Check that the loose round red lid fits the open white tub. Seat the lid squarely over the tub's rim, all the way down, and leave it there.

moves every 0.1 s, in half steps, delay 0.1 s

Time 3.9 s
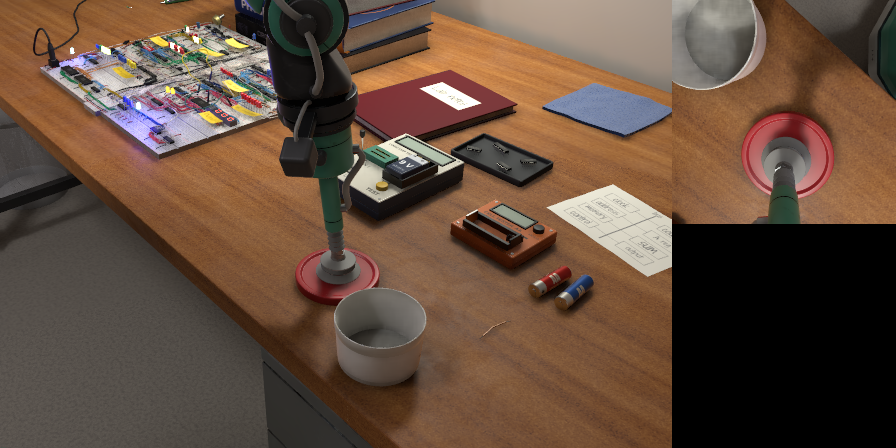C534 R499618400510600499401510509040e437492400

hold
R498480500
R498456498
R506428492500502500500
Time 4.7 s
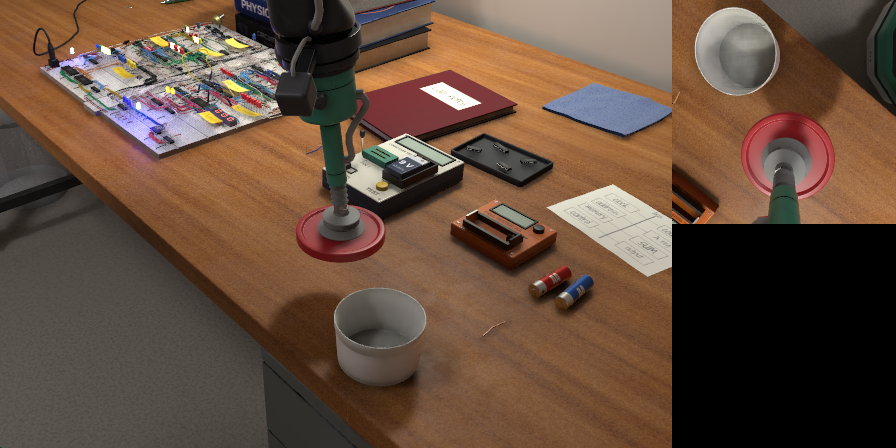C534 R500602396510599499401510511000e437478398

R513500468498502500500
R506502486
R502500496
hold
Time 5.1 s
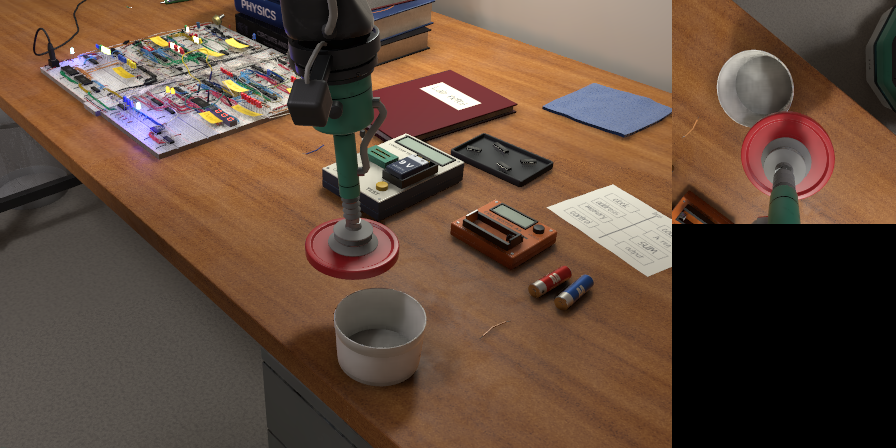C534 R503601388509600498401509512000e437479393

hold
hold
hold
R502502502
hold
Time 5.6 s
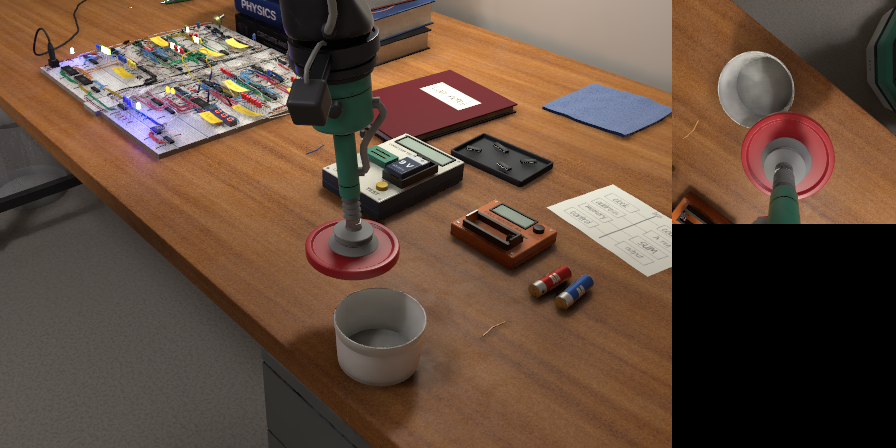C534 R503601388509600498401510512000e437479393

hold
hold
hold
R507500476500500496500
R516500451500500492500
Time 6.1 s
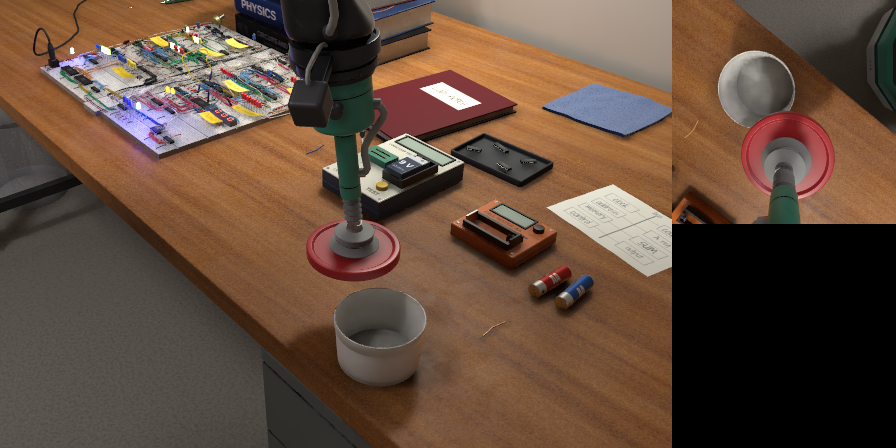C534 R503602387510600498401510512000e437480393

R520504439500500492500
R518506441498500492500
R513512458496500492500
R509514476496500492500
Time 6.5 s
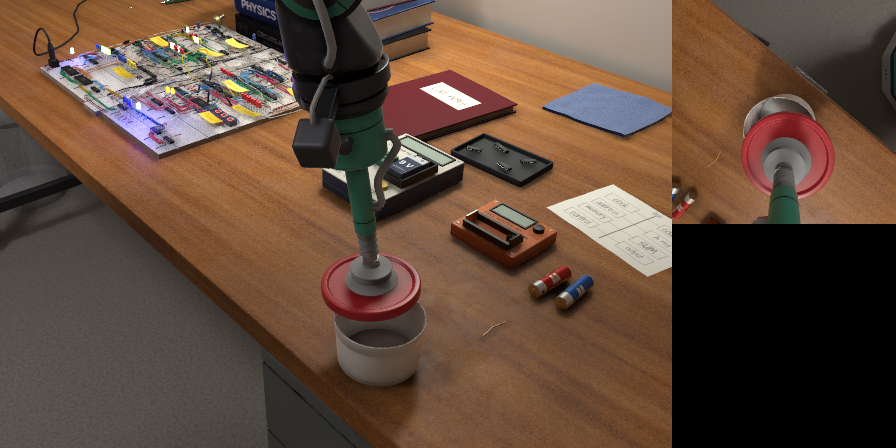C534 R507602375515599498402515512000e436483387

R502516490
R502512498
R502510502500500498500
R502508502
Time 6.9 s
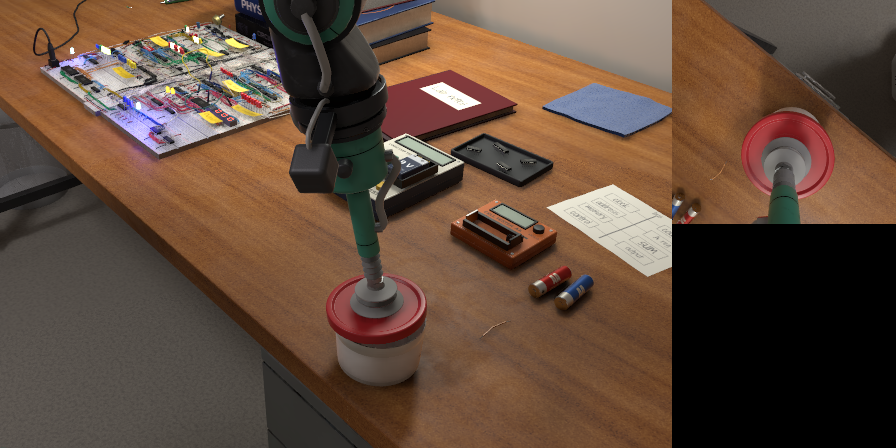C534 R508605372518598496402518512000e436485385

R502506502
R506502502
R506502502500500504500
R506504500502500510500
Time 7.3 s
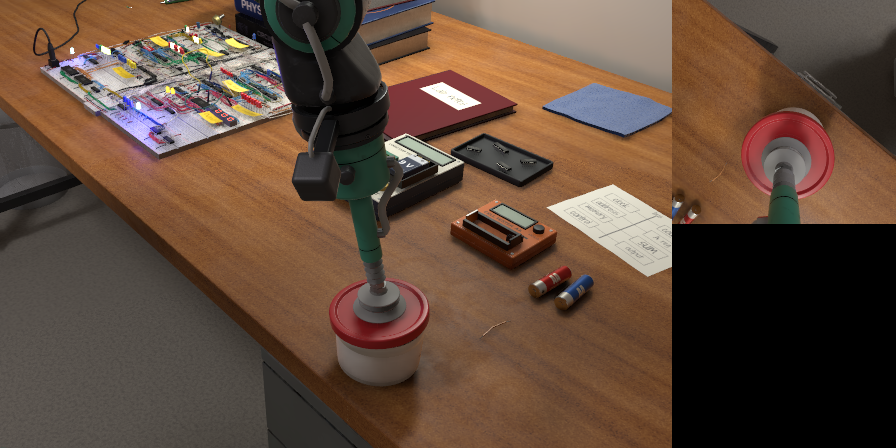C534 R508607372518598497402518512000e436487385

R502506500502500512500
R500506500502500510500
R500504502
R500504502
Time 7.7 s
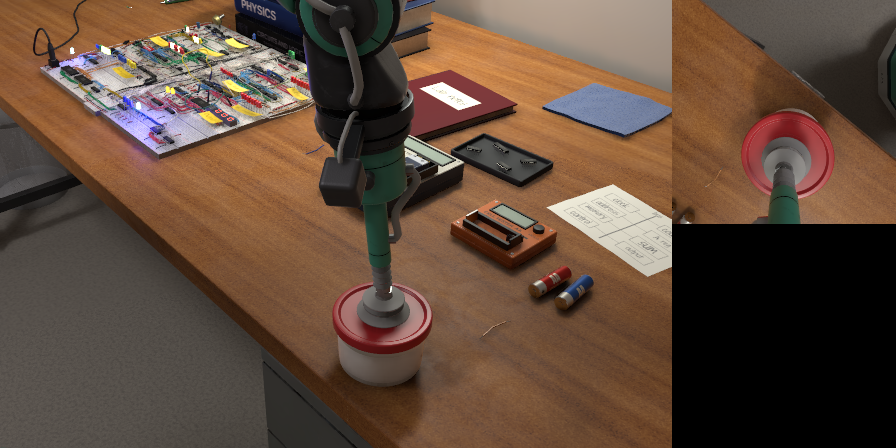C534 R509608372510599498401510512000e436495385

hold
hold
R500510502
R498518502
R496524502
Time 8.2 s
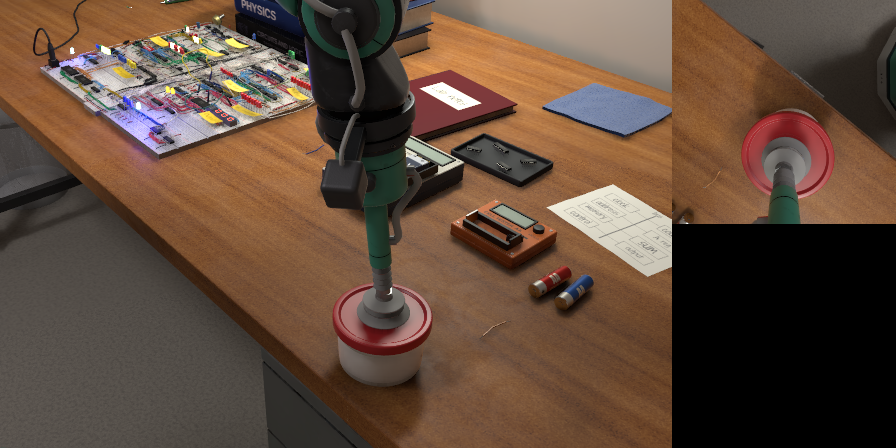C534 R509608372510599498401510512000e435497385

R496530502
R494536504
R494540504
R494542504
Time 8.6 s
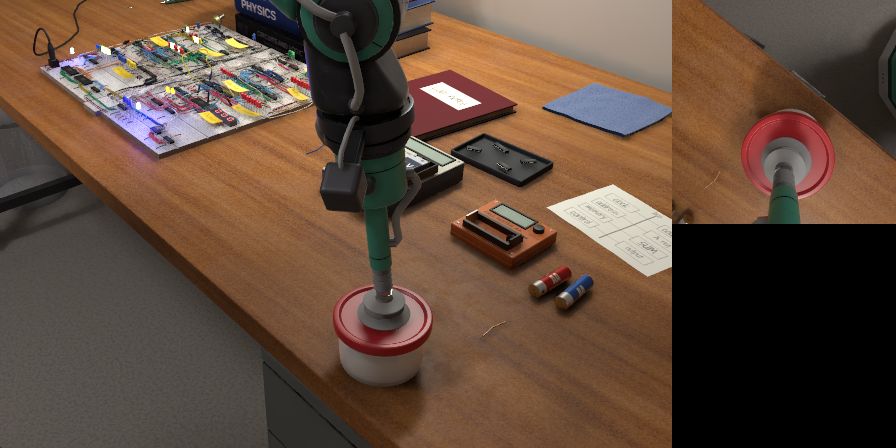C534 R509608372511599498401511512000e435500385

R494544504
hold
R492544504
hold
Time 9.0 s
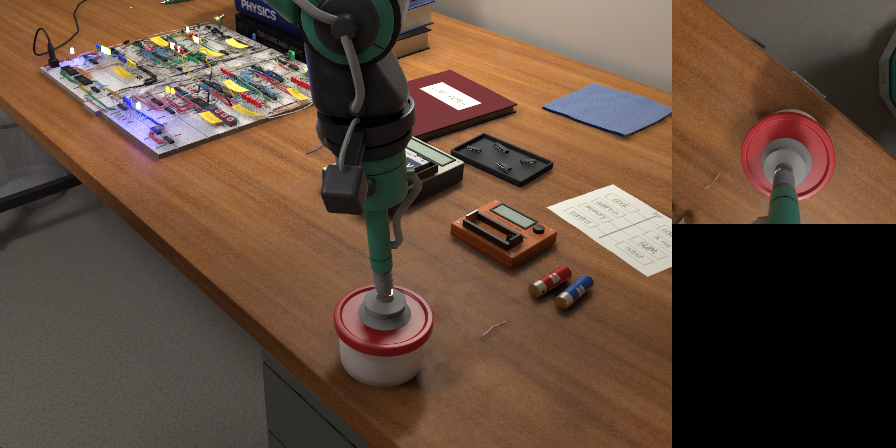C534 R509609372511599498401511512000e434502386

R492542504500500502500
hold
hold
R492532504500500502530
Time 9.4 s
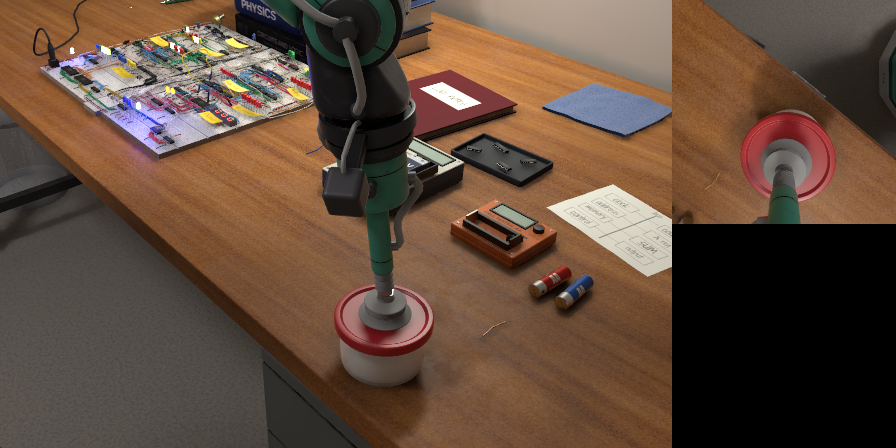C534 R509609372511599498401511512000e434503386

R492524504
R494516502
R494506502
R498490502
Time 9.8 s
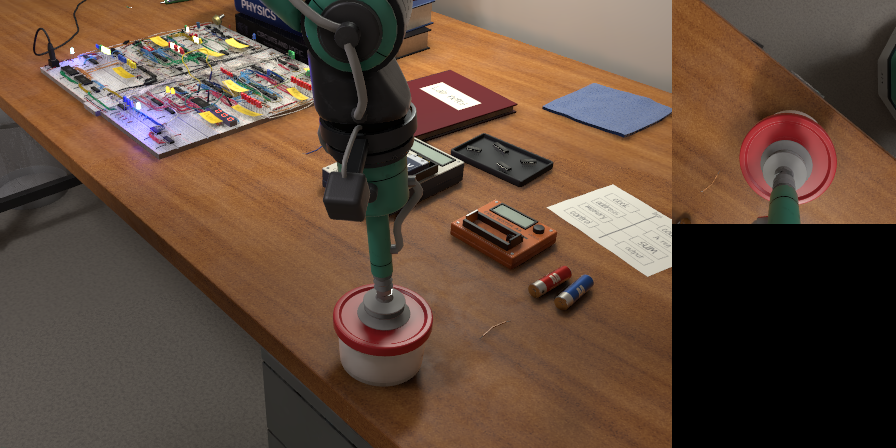C534 R509611372510600498401510512040e435502386

R498482502
R494474502
R496456502
R498434502
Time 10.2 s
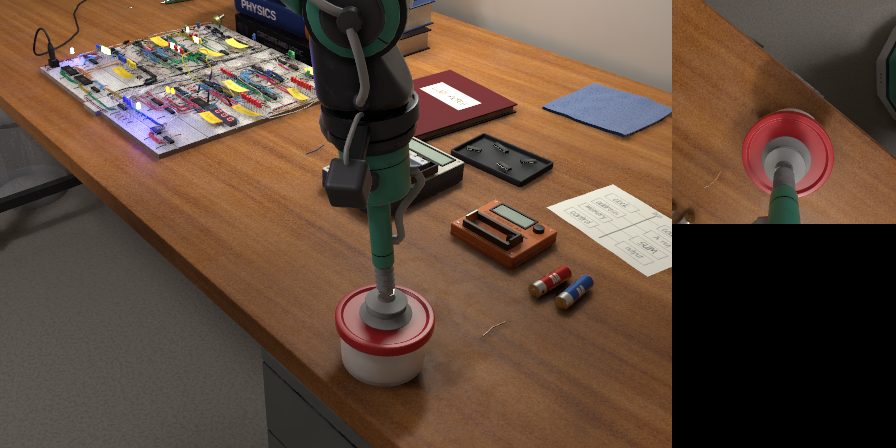C534 R509607372510600498401510512040e436495385

R498418502
R496422502
R496438502
R498464502
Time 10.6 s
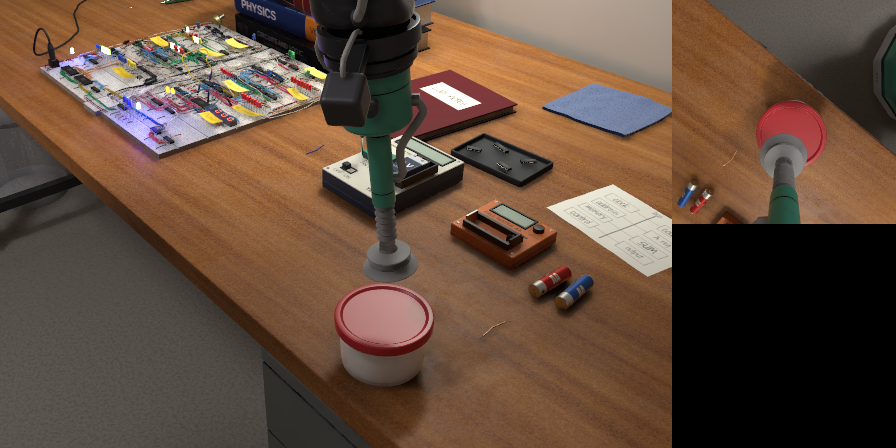C534 R509592372510599498401510512040e436478385

hold
hold
hold
hold
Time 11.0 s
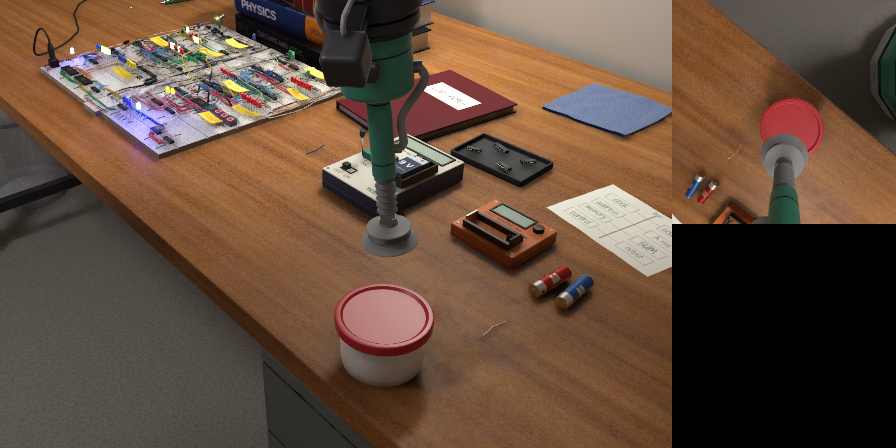C534 R509587372510600498401510512040e436475385

hold
R498498502
R496496502
hold
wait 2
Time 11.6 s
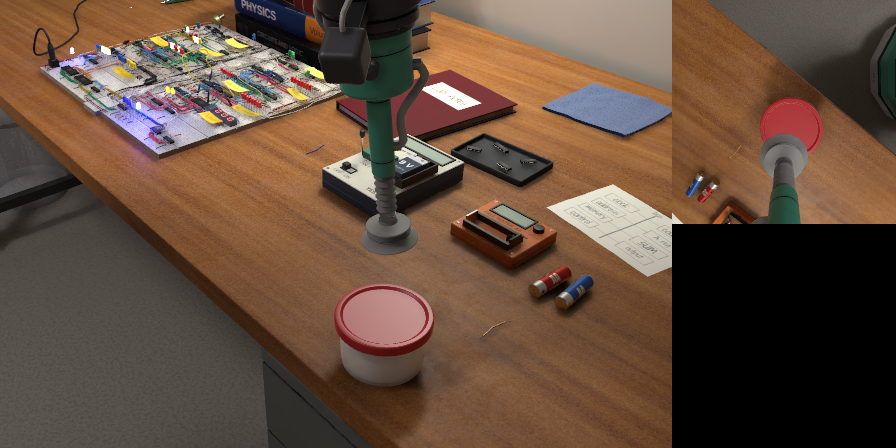C534 R509587372510600498401510512040e436474385

R498500502
hold
hold
hold
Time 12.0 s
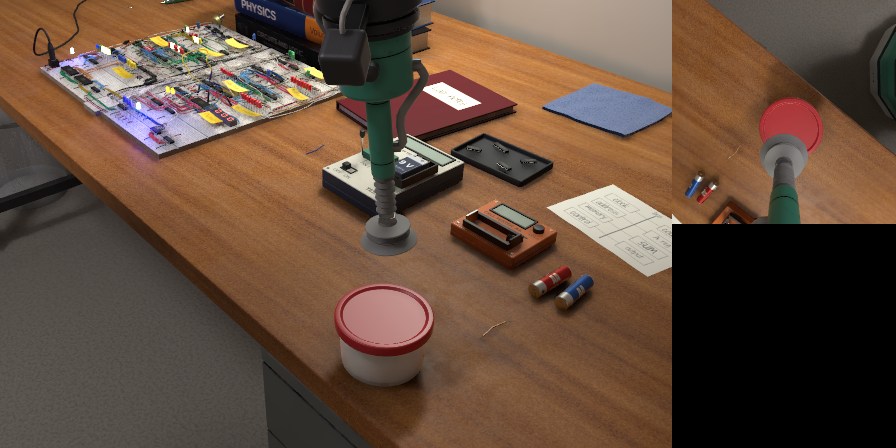C534 R509587372510600498401510512040e436474385

hold
hold
hold
hold
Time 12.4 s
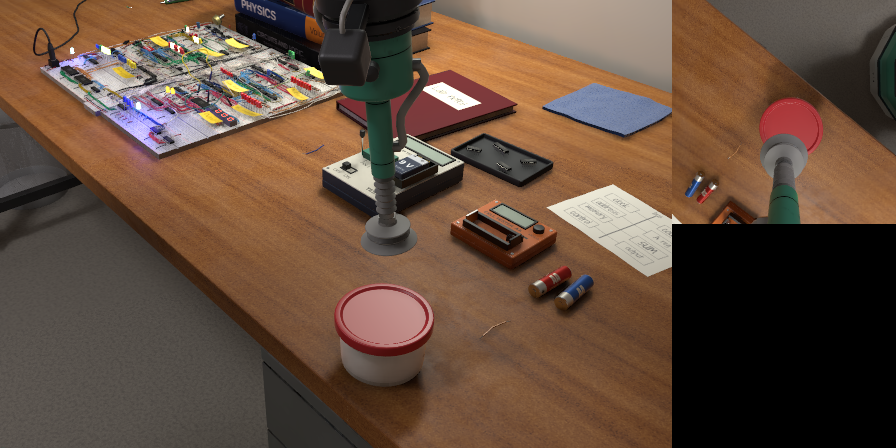C534 R509587372510600498401510512040e436474385

done
